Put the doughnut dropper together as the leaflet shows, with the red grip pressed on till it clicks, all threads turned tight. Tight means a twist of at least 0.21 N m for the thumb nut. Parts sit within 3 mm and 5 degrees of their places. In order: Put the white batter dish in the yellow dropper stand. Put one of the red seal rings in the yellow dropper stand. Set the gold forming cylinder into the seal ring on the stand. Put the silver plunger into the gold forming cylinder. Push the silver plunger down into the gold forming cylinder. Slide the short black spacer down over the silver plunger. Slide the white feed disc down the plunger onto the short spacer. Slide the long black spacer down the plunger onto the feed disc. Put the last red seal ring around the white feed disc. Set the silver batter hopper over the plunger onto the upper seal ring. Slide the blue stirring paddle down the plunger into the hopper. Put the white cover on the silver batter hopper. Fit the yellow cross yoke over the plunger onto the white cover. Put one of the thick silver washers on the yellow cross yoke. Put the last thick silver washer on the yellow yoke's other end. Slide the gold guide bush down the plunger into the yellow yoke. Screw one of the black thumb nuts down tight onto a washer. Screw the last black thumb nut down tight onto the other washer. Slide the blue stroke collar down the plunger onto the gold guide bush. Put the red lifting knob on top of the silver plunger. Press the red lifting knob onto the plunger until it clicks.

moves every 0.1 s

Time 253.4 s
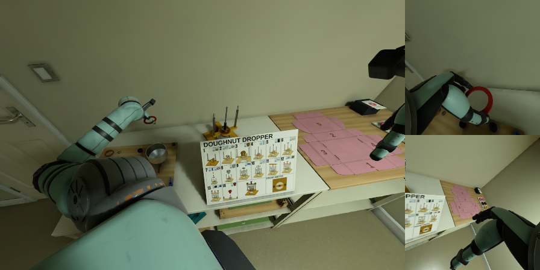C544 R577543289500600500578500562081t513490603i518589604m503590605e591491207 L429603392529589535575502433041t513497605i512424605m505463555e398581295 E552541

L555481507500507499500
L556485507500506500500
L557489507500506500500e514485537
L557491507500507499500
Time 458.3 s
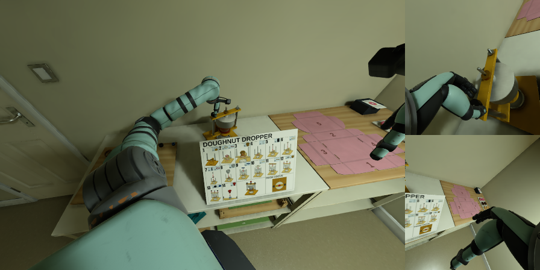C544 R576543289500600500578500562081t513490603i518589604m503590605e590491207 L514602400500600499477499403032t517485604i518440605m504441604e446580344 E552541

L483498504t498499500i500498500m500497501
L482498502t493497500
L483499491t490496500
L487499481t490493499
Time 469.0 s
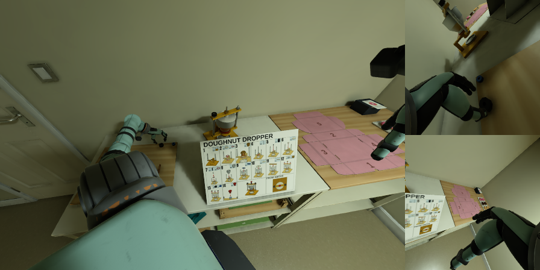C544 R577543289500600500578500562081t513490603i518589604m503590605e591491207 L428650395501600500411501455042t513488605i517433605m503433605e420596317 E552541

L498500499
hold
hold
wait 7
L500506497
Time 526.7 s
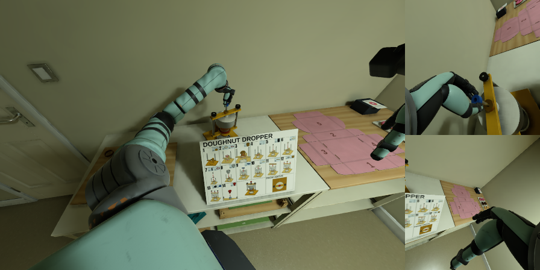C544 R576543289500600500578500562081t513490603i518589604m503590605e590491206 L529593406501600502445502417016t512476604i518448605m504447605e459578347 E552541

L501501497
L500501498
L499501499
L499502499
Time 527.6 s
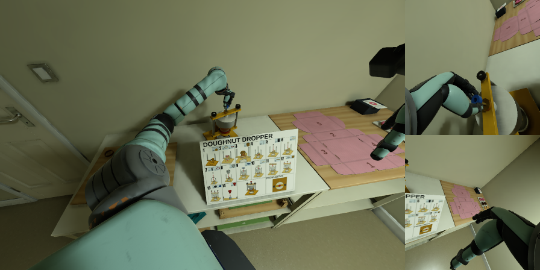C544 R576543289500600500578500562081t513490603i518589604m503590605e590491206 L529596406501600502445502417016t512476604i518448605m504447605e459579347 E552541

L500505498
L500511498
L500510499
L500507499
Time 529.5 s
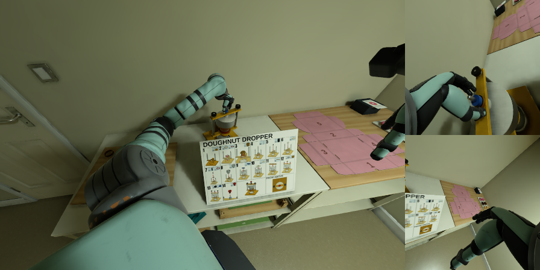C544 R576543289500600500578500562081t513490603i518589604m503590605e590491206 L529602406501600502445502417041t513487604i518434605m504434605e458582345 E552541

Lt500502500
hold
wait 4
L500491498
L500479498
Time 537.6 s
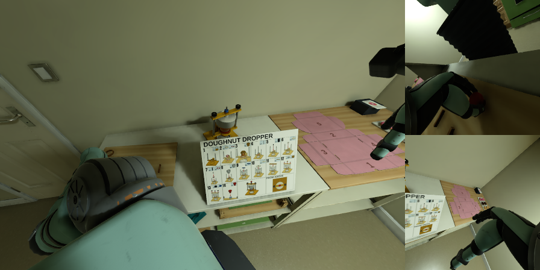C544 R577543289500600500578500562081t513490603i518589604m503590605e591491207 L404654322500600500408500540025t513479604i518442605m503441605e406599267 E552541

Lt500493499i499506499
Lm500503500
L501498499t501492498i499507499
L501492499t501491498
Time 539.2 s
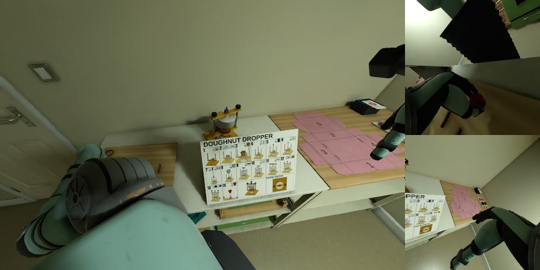C544 R577543289500600500578500562081t513490603i518589604m503590605e591491207 L404648322500600500408500540024t512479604i518443606m503442605e403596266 E552541

Lt501492498i499506498
L502497501t501493499i500505499m501502499
L508488505500498500500t501494499i500504499
L515479511500496500500t501491498i500506499
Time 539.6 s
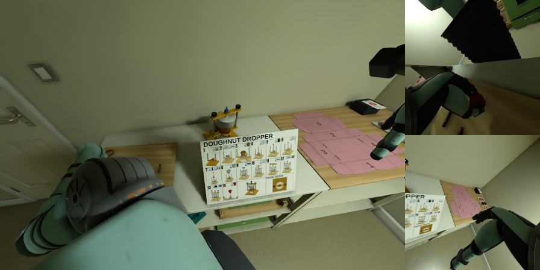C544 R577543289500600500578500562081t513490603i518589604m503590605e591491207 L405646323500600500408500538025t513480605i518442605m504442605e403595266 E552541

L525474517500492500500m500503499
L533473522500487500500t501490498i499507498e498498508
L537473526500486500500e501503512
L539474527500486499500
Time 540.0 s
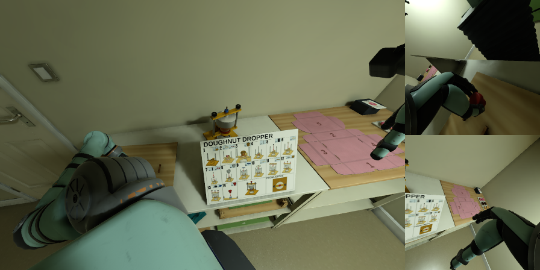C544 R577543289500600500578500562081t513490603i518589604m503590605e591491207 L418635333499600500403499523024t513479604i518443605m503442605e401593270 E552541

L540475527501486499500t501490498
L540476527501486499500t501489497
L540476527500486499500e505505523
L540476527500486499500e506505526
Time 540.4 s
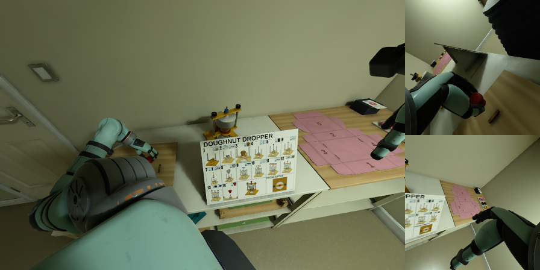C544 R577543289500600500578500562081t513490603i518589604m503590605e591491207 L435625346500600499400500502024t513479604i517442605m503442605e402594279 E552541

L540476527501486500500i500508498m500504499e506502528
L540476527501486500500e507500530
L540476527501486499500e508498533
L540476527501486499500e509496535
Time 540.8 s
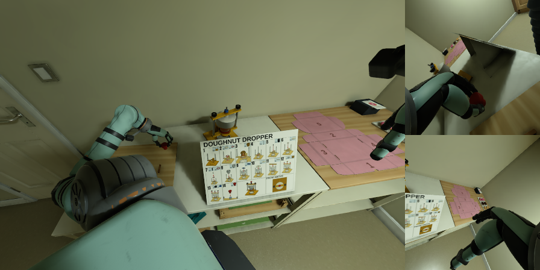C544 R577543289500600500578500562081t513490603i518589604m503590605e591491207 L453615358499600499402499481024t513479604i518443605m503442605e404593293 E552541

L540476527501487499500e511494537
L540476527501488499500e513492538
L540477528501489500500e516489540
L539478528501490500500e518486540
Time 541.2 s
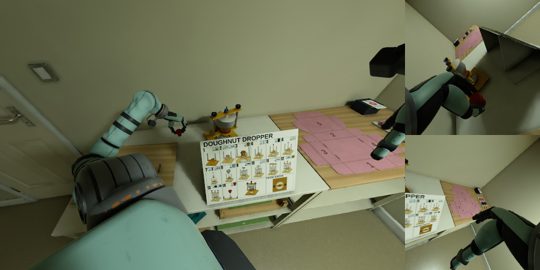C544 R577543289500600500578500562081t513490603i518589604m503590605e591491207 L470605371499600499407499463024t513479604i518443605m503442605e409589310 E552541

L540478528501490499500e520484539
L540478528501490499500e523483538
L539478528501490499500e526480537
L540478528501490499500e528479535
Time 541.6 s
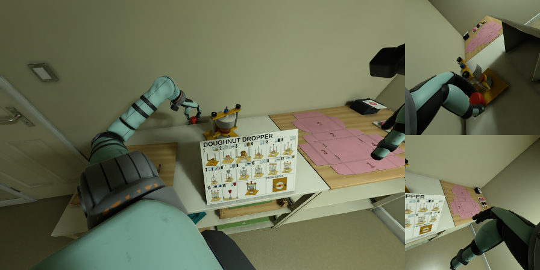C544 R577543289500600500578500562081t513490603i518589604m503590605e591491207 L488597384500600499414499450024t513479604i518443605m503442605e419580327 E552541

L540479528501490500500e531479533
L540481528501490500500e534480530
L541483529501490499500e538484527
L542487529501491499500e545491525
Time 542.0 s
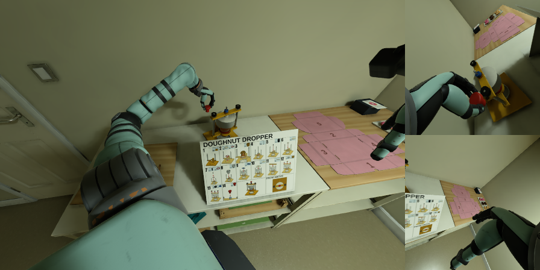C544 R577543289500600500578500562081t513490603i518589604m503590605e591491207 L506589397500600499422499437024t513479604i518443605m503442605e434571341 E552541

L540492528501491500500
L537494525501492500500
L528496518502494499500
L519498512502496499500
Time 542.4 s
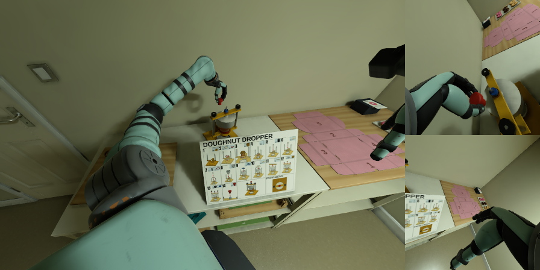C544 R577543289500600500578500562081t513490603i518589604m503590605e590491206 L521588408500600499430499429024t513479604i518443605m503442605e451569348 E552541

L511499507501498500500
L506499503501499500500
L503498500
hold
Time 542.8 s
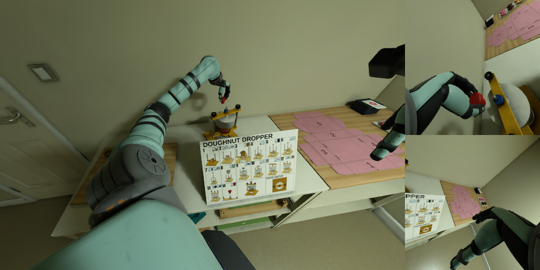C544 R576543289500600500578500562081t513490603i518589604m503590605e590491206 L524588411500600500431500427024t513479604i518443605m503442605e456569349 E552541

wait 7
L499498498
hold
hold
hold
hold
hold
hold
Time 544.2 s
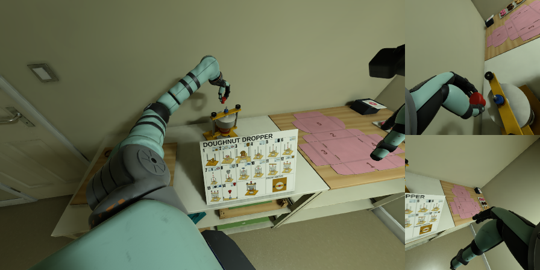C544 R576543289500600500578500562081t513490603i518589604m503590605e591491206 L524588411500600500431500427024t513479604i518443605m503442605e456569349 E552541

L504499492
L509501487501500499500
L509501488
L507500491
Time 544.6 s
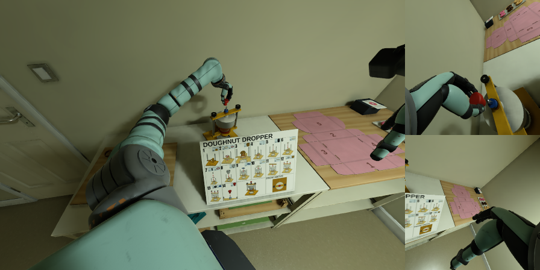C544 R576543289500600500578500562081t513490603i518589604m503590605e591491206 L528589407501600501431501427024t513479604i518443605m503442605e455571349 E552541

L505500493
L503499495501500500500
L501500497
L500501498
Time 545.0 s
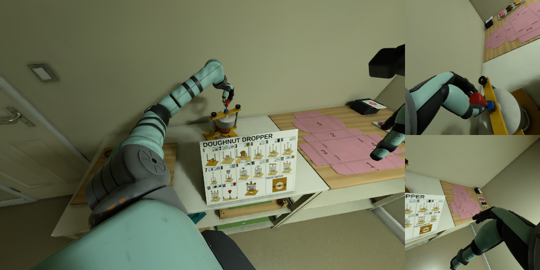C544 R576543289500600500578500562081t513490603i518589604m503590605e590491206 L529590406501600502431502427024t513479604i518443605m503442605e456571349 E552541

L500502498
L500502498
L500502498
L500502498
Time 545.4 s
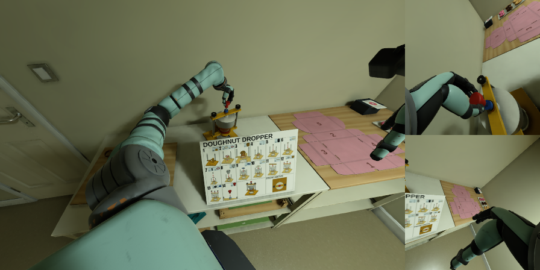C544 R576543289500600500578500562081t513490603i518589604m503590605e590491206 L529592406501600502431502427024t513479604i518443605m503442605e455572349 E552541

hold
hold
hold
L499500499
L499503499
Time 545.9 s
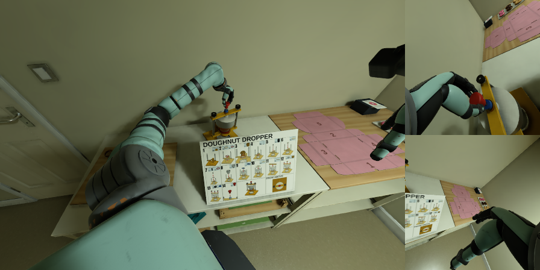C544 R576543289500600500578500562081t513490603i518589604m503590605e590491206 L529593406501600502431502427024t513479604i518443605m503442605e455573348 E552541

L500503498
L500501498
hold
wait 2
Lt500495499i500504499m500502499
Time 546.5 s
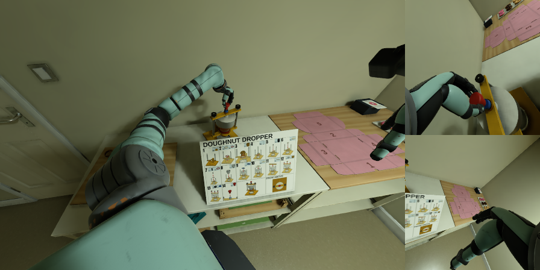C544 R576543289500600500578500562081t513490603i518589604m503590605e590491206 L529594406501600502431502427024t513479604i518443605m503442605e455573348 E552541

Lt500501500i500501500m500501500
Li500499500m500499500
Lt500501500i500498500m500498500
Lt500501500i500497500m500497500
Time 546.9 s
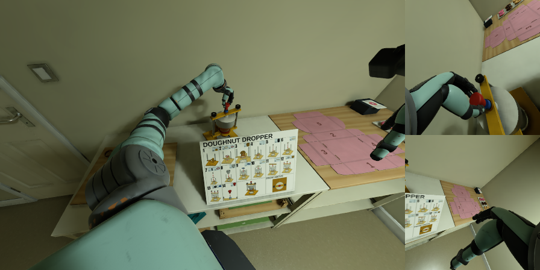C544 R576543289500600500578500562081t513490603i518589604m503590605e590491206 L529594406501600502431502427027t513481604i518441605m503441605e455573348 E552541

Lt500503500i500497500m500497500
Lt500506500i500494500m500494500
hold
hold
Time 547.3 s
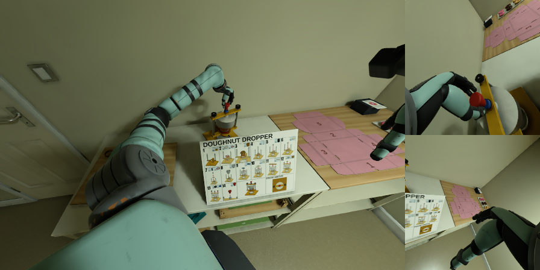C544 R576543289500600500578500562081t513490603i518589604m503590605e591491206 L529594406501600502431502427037t513485604i518436605m503435605e455573348 E552541

hold
Lt500501500
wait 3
L500494498
L500486498
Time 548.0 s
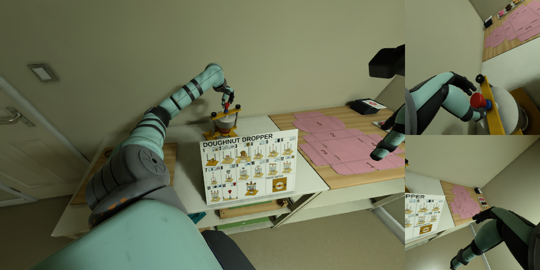C544 R576543289500600500578500562081t513490603i518589604m503590605e591491206 L529592406501600502431502427040t512487604i518434605m503434605e455573348 E552541

L500482499
L500484498
L500488498
L499492499
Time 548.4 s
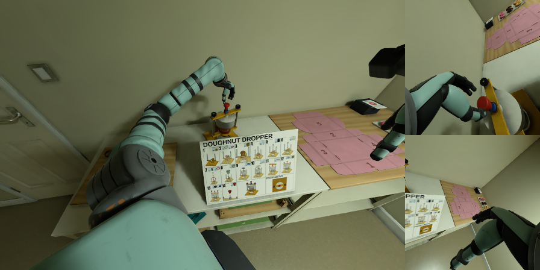C544 R576543289500600500578500562081t513490603i518589604m503590605e590491206 L529587406501600502431502427040t512487604i518434605m503434605e456570349 E552541

L499495499
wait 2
Li499499500
Lt513494501i500491500m501496501
Lt534477495i501473496m500483502
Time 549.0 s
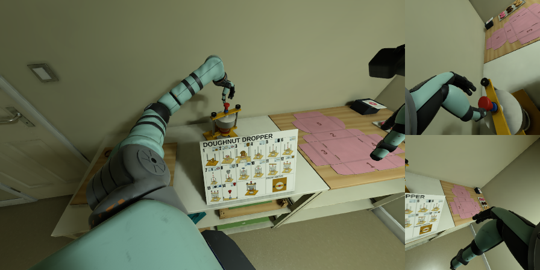C544 R576543289500600500578500562081t513490603i518589604m503590605e590491206 L529586406501600502431502427041t515486605i518432606m503433605e456569349 E552541

Lt544459482i503460487m500463498
Lt532445467i504457478m500449485
Lt502443461i503473483m501460484
Li502487489
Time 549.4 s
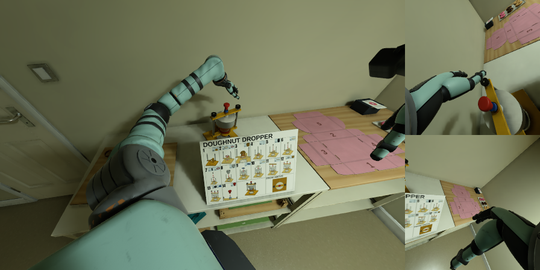C544 R576543289500600500578500562081t513490603i518589604m503590605e590491206 L529586406501600502431502427035t562432576i521385588m503383596e456569349 E552541

Lt488481487i501498497m500491492
Lt495498500i497508507m500501500
Lt498512508i492533521m499536514
Lt491524512i493559522m500575502
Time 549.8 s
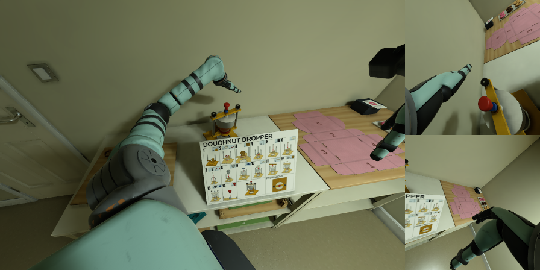C544 R576543289500600500578500562081t513490603i518589604m503590605e590491206 L529586406501600502431502427009t548420569i517400599m503396602e456569349 E552541

Lt481534507i496566512m501579471
Lt473538498i499544502m502551461
Lt480527494
Li500506498
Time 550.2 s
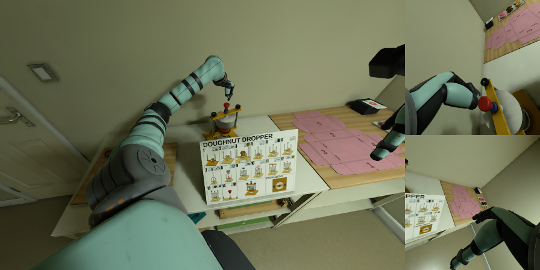C544 R576543289500600500578500562081t513490603i518589604m503590605e590491206 L529586406501600502431502427000t525456571i514454606m505463568e456569349 E552541

Lt495506498m500501495
L500499498t496503498i500505499m500500496
L499505499
L497511500
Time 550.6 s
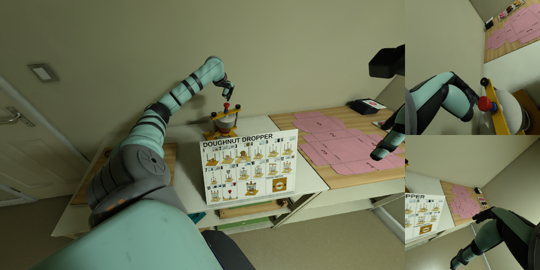C544 R576543289500600500578500562081t513490603i518589604m503590605e590491206 L529588406501600502431502427000t518462568i514458605m505464563e456570349 E552541

L497511500
L499509500
L500508499
L500511498e502510498
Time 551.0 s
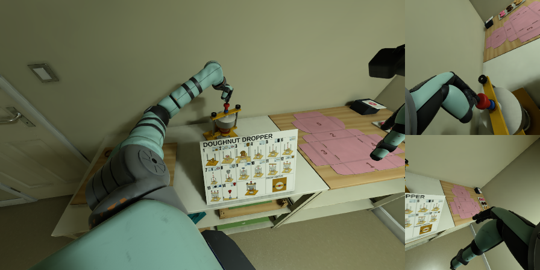C544 R577543289500600500578500562081t513490603i518589604m503590605e591491207 L528591407501600502431502427000t517463567i515462604m505464563e455572349 E552541

L499514499
L499515500
L499515500i499497501
Li499496501
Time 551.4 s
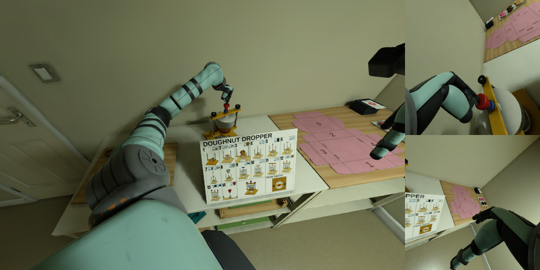C544 R577543290500600500578500562081t513490603i518589604m503590605e591491208 L529591408502600503431503427000t517463567i515463603m505464563e456573350 E552541

hold
Li499495502
L498513499i499494502
L499505499
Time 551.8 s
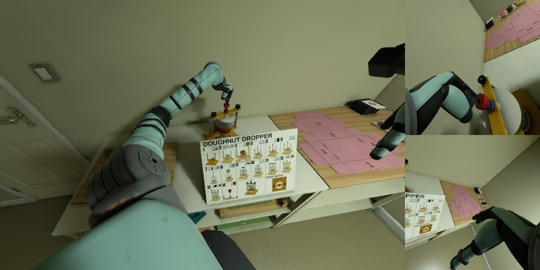C544 R577543290500600500578500562081t513490603i518589604m503590605e591491208 L529591407502600502431503427000t517463567i515462604m505464563e456573350 E552541

L500496499
L501489499
L501484497i500497501
L500485495i500499500
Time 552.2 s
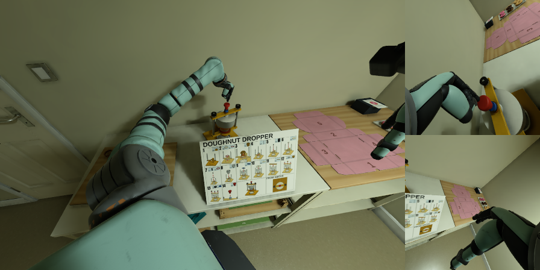C544 R576543289500600500578500562081t513490603i518589604m503590605e590491206 L529587406501600502431502427000t517463567i515460605m505464563e456571348 E552541

L499489495
hold
hold
Li500499501
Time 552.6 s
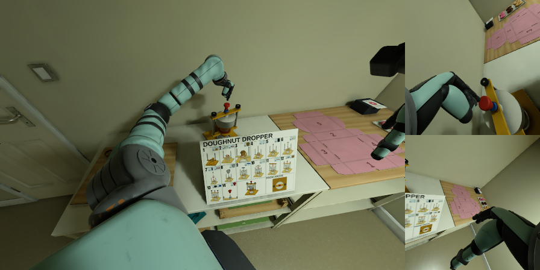C544 R576542289500600500578500562081t513490603i518589604m503590605e590491207 L529586406501600502431502427000t517463567i515462604m505464563e456570350 E552541

hold
hold
hold
hold
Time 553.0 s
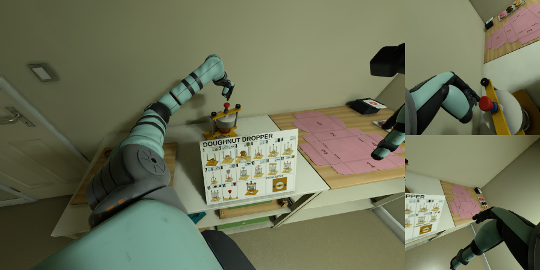C544 R576543289500600500578500562081t513490603i518589604m503590605e590491206 L529586406501600502431502427000t517463567i515460604m505464563e456570349 E552541

L500498498
hold
hold
hold
hold
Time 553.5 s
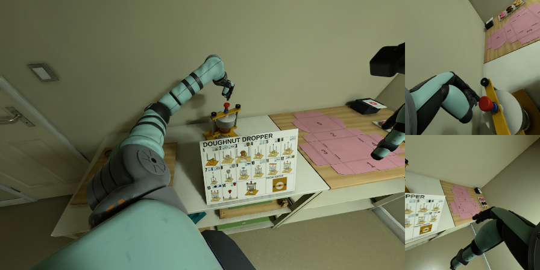C544 R576543289500600500578500562081t513490603i518589604m503590605e590491206 L529586406501600502431502427000t517463567i515460604m505464563e456570349 E552541

hold
L499486494
L498475487
L495474473
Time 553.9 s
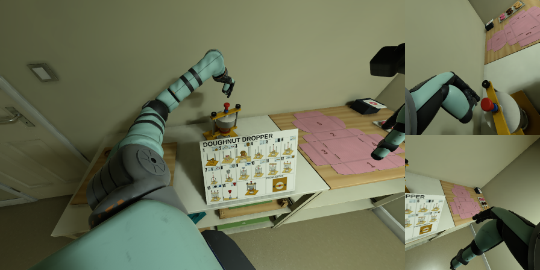C544 R576543289500600500578500562081t513490603i518589604m503590605e590491206 L528580402501600502431502427000t517463567i515460604m505464563e455567350 E552541

L492478460
L491484455
L491490457
L493494466e486493496
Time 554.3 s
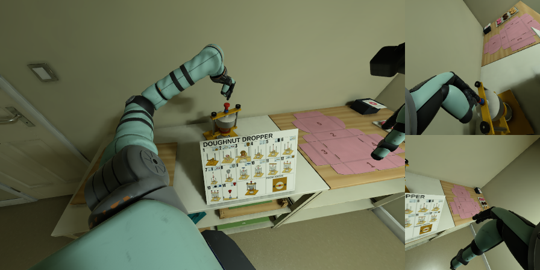C544 R576543289500600500578500562081t513490603i518589604m503590605e591491207 L525574384501600503431503427000t517463567i515460604m505464563e444561348 E552541

L496496476
L498497485
L499498491
hold
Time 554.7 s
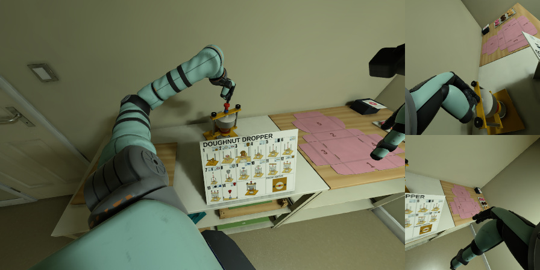C544 R577543289500600500578500562081t513490603i518589604m503590605e590491207 L524574379501600502431502427000t517463567i515460604m505464563e441560347 E552541

hold
L499498498
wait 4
Lt500500502i499497501
Lt500502515i499485504m500499510
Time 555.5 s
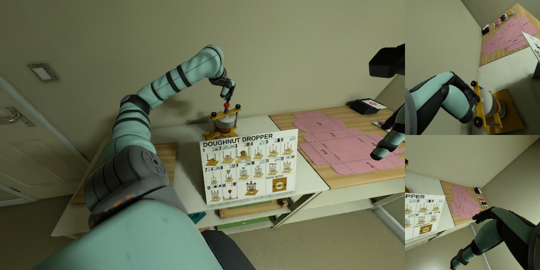C544 R577543289500600500578500562081t513490603i518589604m503590605e591491207 L524574379501600502431502427000t517463568i515460605m505464563e441559347 E552541

Lt498516532i500468503m499492526
Lt496536534i501461500m498468539
Lt496544522i504465497m499450532
Lm500460516
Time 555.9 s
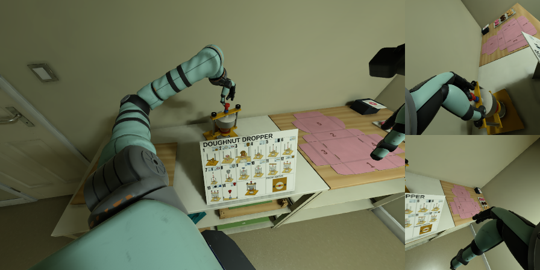C544 R577543289500600500578500562081t513490603i518589604m503590605e591491207 L524574379501600502431502427050t514492605i515421607m503437603e441559347 E552541

Lt499518498m500476502
Lm500489499
hold
Li500499500
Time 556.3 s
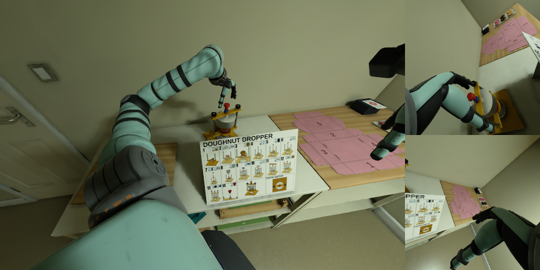C544 R577543289500600500578500562081t513490603i518589604m503590605e591491207 L524574379501600502431502427081t513510603i518412604m503412605e441559347 E552541

Lt500501500
hold
hold
hold
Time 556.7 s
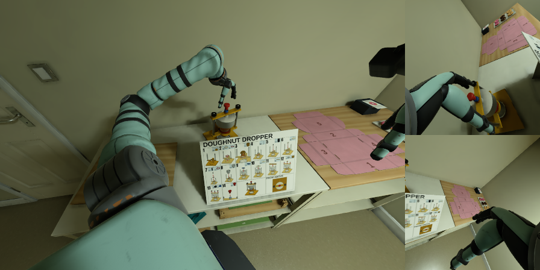C544 R577543289500600500578500562081t513490603i518589604m503590605e591491207 L524574379501600502431502427081t513511603i518412605m503411605e441559347 E552541

hold
hold
hold
hold
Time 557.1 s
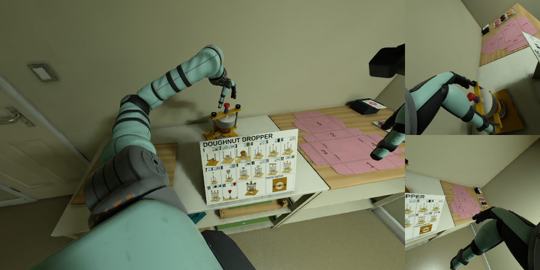C544 R577543289500600500578500562081t513490603i518589604m503590605e591491207 L524574379501600502431502427081t513511603i518412605m503411605e441559347 E552541

done
